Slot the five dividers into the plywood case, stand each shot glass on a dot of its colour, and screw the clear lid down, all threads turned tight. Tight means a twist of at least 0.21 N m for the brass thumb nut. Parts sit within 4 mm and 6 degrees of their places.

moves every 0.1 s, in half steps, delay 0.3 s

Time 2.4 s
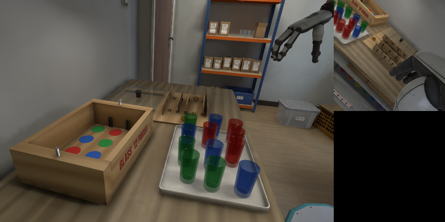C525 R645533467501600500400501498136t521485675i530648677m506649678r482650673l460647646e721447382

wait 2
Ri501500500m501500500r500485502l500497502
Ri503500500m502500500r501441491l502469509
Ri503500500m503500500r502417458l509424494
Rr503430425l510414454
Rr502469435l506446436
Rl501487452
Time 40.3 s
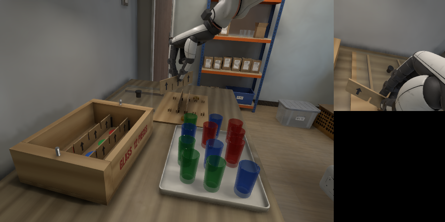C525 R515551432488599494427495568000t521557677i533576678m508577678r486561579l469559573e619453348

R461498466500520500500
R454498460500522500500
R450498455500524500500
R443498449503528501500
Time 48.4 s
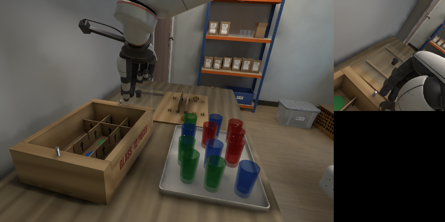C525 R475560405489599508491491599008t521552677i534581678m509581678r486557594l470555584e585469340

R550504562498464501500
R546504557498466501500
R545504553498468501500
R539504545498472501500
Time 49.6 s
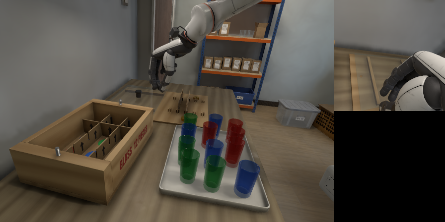C525 R499563435489599496432495573008t521552677i534581678m509581678r486557594l470555584e606461356

R537506544499474503500
R541506550497468503500
R545506555497466503500
R549508558498464505500
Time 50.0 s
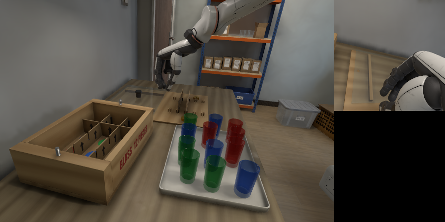C525 R506564443490599494421495561008t521552677i534581678m509581678r486557594l470555584e607463361

R552514561498462505500
R548522556497466503500
R536536542497474503500
R522538523499484503500
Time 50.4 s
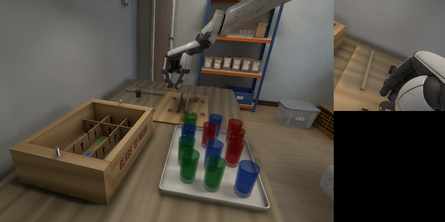C525 R515566455490599490408494538008t521552677i534581678m509581678r486557594l470555584e609469373

R510522509
R503504501500498500500
hold
hold
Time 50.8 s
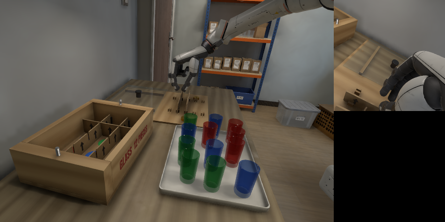C525 R523573465490598486402492519008t521552677i534581678m509581678r486557594l470555584e609480385

hold
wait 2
R500498496
hold
hold
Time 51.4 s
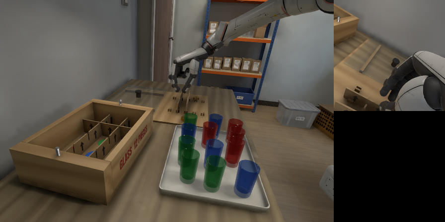C525 R523574465490598486402492518008t521552677i534581678m509581678r486557594l470555584e609481386

R503518501
R503538503500502500500
R503544501
R502532499
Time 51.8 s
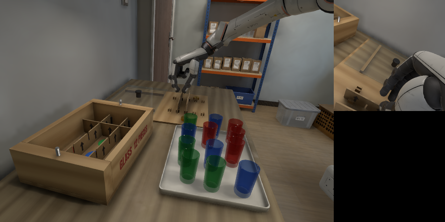C525 R523574465490598486402492518008t521552677i534581678m509581678r486557594l470555584e609481386

R502514499
hold
hold
Rt500504500i500497500m500497500
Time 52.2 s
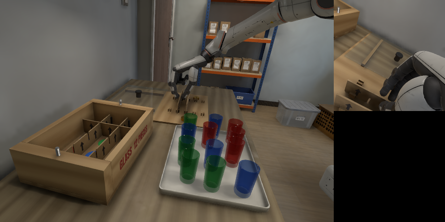C525 R523582466490598486402493519008t521552677i534581678m509581678r486557594l470555584e608484388

Rt500506500i500494500m500495500
Rt500506500m500495500
Rt500505500i500494500m500495500
Rt500506498i499497499m500498499r500500499
Rt501512495i498495497m500496497r500500496l500501497
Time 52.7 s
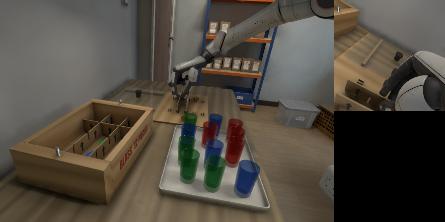C525 R523582466490598486402492519003t521555677i534579678m509579678r486557594l470555584e608484388

R501496497t502517493i498494496m500494496l501501496
R501474497t502515494r500500496
R501448497t502515495i499492498m499493497r500500496l501501496
R499420498r500500496
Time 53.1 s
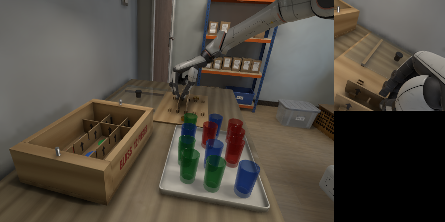C525 R524582466490598486402493519000t521556677i534576678m509577678r486557592l470556584e608484388

R499404496r500501496l500501497
R491402482500506500500i498493497r500501496l500501497
R479410463499514498500
R464432441501524497500r499501496l500501497
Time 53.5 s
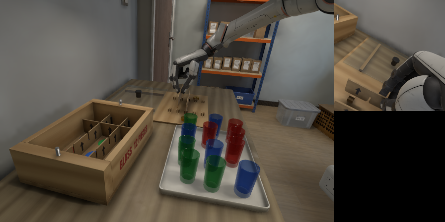C525 R523573466489598486402492519000t521557676i534576678m509576678r486557587l470557578e609480386

R452454427501532497500
R446474418501534497500r499501497l500501497
R446486418503534497500
R449494421503532497500r500502499
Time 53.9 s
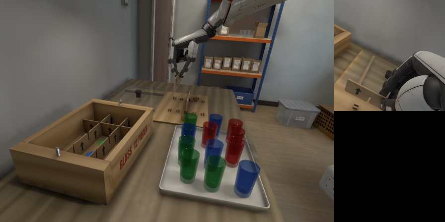C525 R518554459489599487405493530000t521557676i534576678m509576678r486558583l470558575e611470375

R453498426501530497500
R460500438501526497500
R467498449502522499500
R472496455500518500500
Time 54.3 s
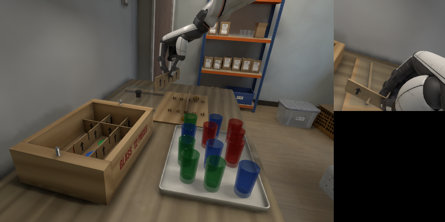C525 R506550442488599492416494553000t521557676i534576678m509576678r486559580l469559572e611460359

R475498458500516500500
R475498458502516499500
R475496458500518500500
R472498457500518500500
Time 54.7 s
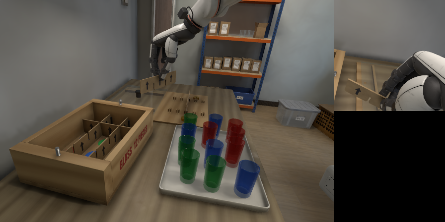C525 R498550430488599494426495567000t521557676i534576678m509576678r486560580l469559572e610458352

R473498459500518500500
R469500448500522500500
R460498436500528500500
R452498427502532499500
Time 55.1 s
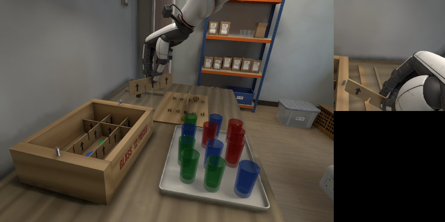C525 R492550421487599496435494576000t521557676i534576678m509576678r486560580l469559572e608457347

R448496422502534499500
R446498418501534502500
R445498416501536502500
R445498416500536500500
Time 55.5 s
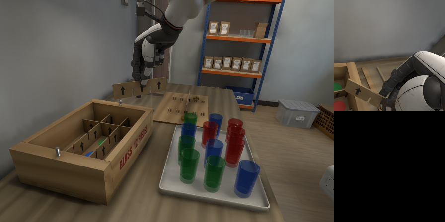C525 R483550408486599499452494587000t521557676i534576678m509576678r486560580l469559572e603458342

R445498416501534502500
R448502417499534503500
R449504419499534503500
R456516433498528501500
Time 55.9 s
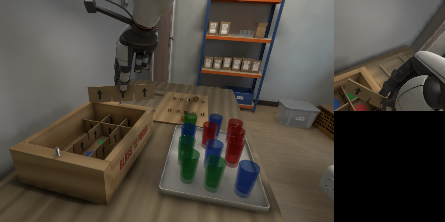C525 R471550391485599504477492597000t521557676i534576678m509576678r486560580l469559572e591464336

R476532460498516501500
R490536485
R499518498
hold
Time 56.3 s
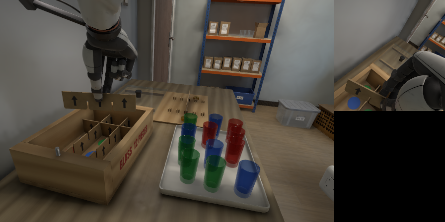C525 R460550376484598508500492600000t521557676i534576678m509576678r486560580l469559572e576476329

hold
hold
hold
R503500503
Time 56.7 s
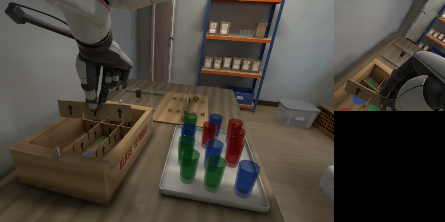C525 R458556372485598509505492600000t521557676i534576678m509576678r486560580l469559572e574479328

hold
hold
hold
R502500499502502499500
R501504497504504499500
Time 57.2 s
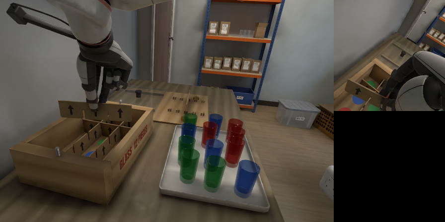C525 R458556373485598508504492600000t521557676i534576678m509576678r486560580l469559572e574479328

R499510498
R502516499
R503524501500502500500
R503530501500506500500
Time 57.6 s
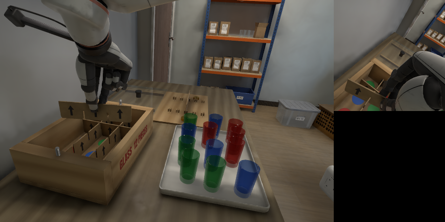C525 R458557373485598510506491599000t521557676i534576678m509576678r486560580l469559572e573480328

R502532499500510500500
R502526499500512500500
R502514499500510500500
hold
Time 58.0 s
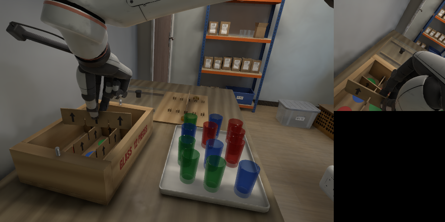C525 R458563373486598511509491599000t521557676i534576678m509576678r486560580l469559572e571483328

hold
hold
R502502499500510500500
R499508498500520500500
R499512498500516500500
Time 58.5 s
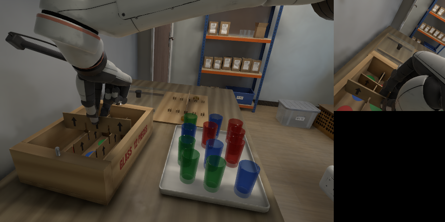C525 R458566373487598511515491598000t521557676i534576678m509576678r486560580l469559572e568486327

R502512499500508500500
R504516500
R503520501
R503514501
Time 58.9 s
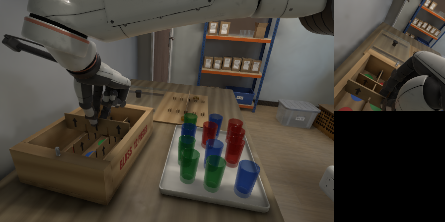C525 R457568372488598513524491597000t521557676i534576678m509576678r486560580l469559572e565492327

R503504501
hold
hold
R502506499
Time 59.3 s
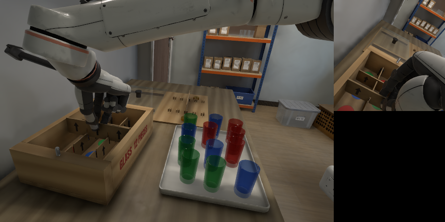C525 R458572372488598513526491596000t521557676i534576678m509576678r486560580l469559572e564493327

R502518499
R503526501
R501530502
R502530499
R502526499
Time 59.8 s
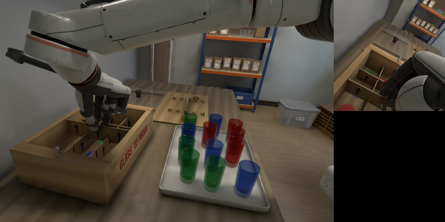C525 R458573372488598513526491596000t521557676i534576678m509576678r486560580l469559572e564494327

R502514499
R503504501
hold
hold
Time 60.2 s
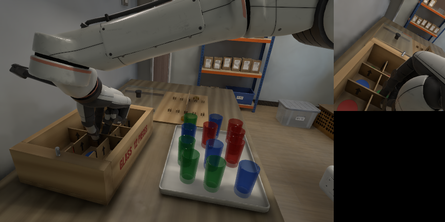C525 R458580372488598513525491596000t521557676i534576678m509576678r486560580l469559572e563496327

Rt501508498i499497499m500496498
Rt500499500i500499500m500499500
Ri500501500m500501500
Rt500499500i500502500m500502500
Rt500499500i500503500m500503500
Rt500498500i500503500m500503500
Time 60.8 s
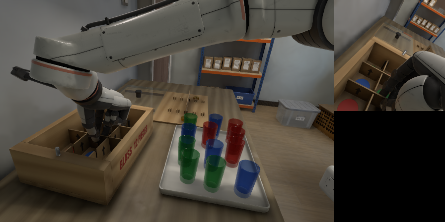C525 R458581373488598513525491596000t521556677i534576678m509577678r486560580l469559572e562496327

hold
Rt500498500i500502500r500498505l500499502
Rl501497508
Rr500496507l500498505
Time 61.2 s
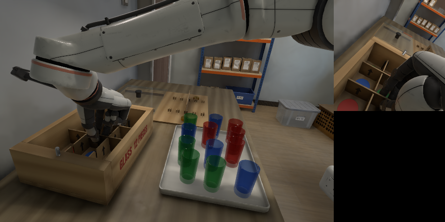C525 R458581373488598513525491596003t521554677i534579678m509579678r486560580l469559572e562496327

R502484499r500499508l501497505
R502458499l501498504
R503428501r500501505
R506406504m500501500l501500503
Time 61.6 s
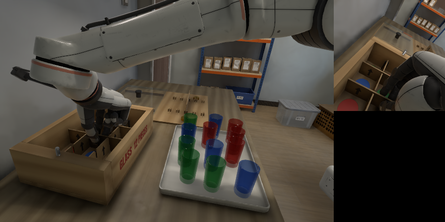C525 R458581373488598513525491596007t521552677i534581678m509581678r486558585l469557577e562496327

R517410521499492498500r500500502
R537444544499478496500l500501502
R550472562499470496500
R558488570499466498500
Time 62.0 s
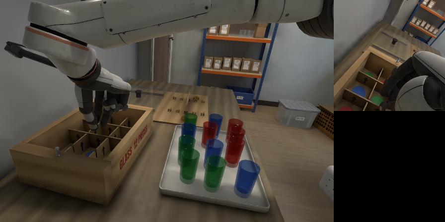C525 R458567373488598513525491596007t521552677i534581678m509581678r486557593l470555582e565492327

R561496573499464498500
R562500574499464496500
R562498574497464497500
R562498574497464499500
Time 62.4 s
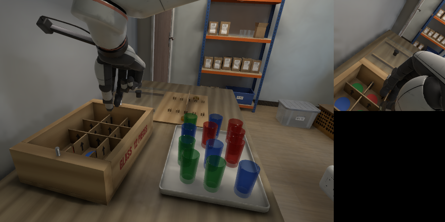C525 R467559385488599510504491599008t521552677i534581678m509582678r486557594l470555584e578474332

R562498574500462500500
R562498574500462500500
R561500573498464501500
R555500569498468501500
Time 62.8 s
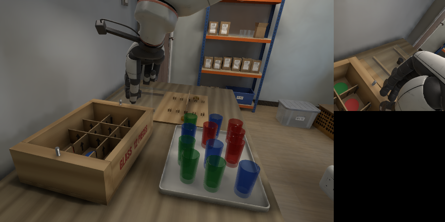C525 R480560401489599504476493597008t521552677i534581678m509582678r486557594l470555584e594463339

R550500562498470501500
R544502551500474500500
R537502544500480500500
R532502537498482501500
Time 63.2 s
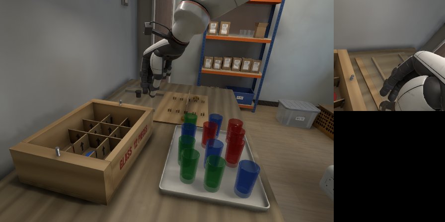C525 R493560416489599500450495587008t521552677i534581678m509582678r486557594l470555584e605458344

R532502537499482503500
R532504537501482502500
R532504537500480500500
R529504536498480501500
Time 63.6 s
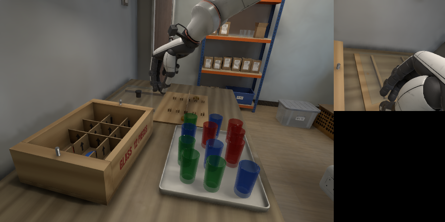C525 R501561426489599497436496577008t521552677i534581678m509582678r486557594l470555584e609457349

R529502536499482503500
R535506540499480503500
R543506550499474503500
R545506555499472503500
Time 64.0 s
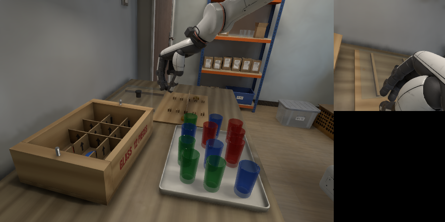C525 R508562434489599494425496566008t521552677i534581678m509582678r486557594l470555584e611458354

R551508564499468503500
R557512568497464503500
R561516573498464505500
R560520571498464505500
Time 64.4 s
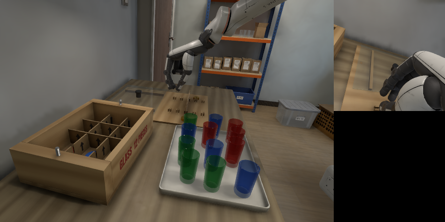C525 R516564445489599492415495552008t521552677i534581678m509582678r486557594l470555584e613461362

R545532553499472503500
R528542534499484503500
R513530512498492501500
R507510502500498500500
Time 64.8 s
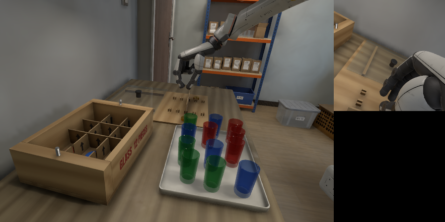C525 R529567460489599487404493527008t521552677i534581678m509582678r486557594l470555584e614471378

hold
R501498497
hold
hold
